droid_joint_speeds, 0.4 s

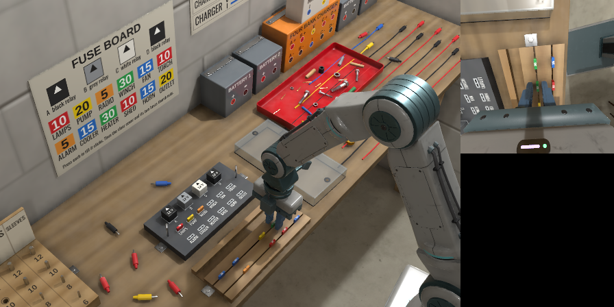R joints 9 27 -1 120 1 33 -93, 483 -72 32, 1 0 -100, -99 14 -1, 18. Torso joints 496. Base. Camera 124 705 1150, 37 -59 -72, -84 -54 1

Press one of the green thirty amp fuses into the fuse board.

[0.00, 0.00, 0.00, 0.00, 0.00, 0.00, 0.00, 1.00, 0.000, 0.000, 0.000, 0.000]
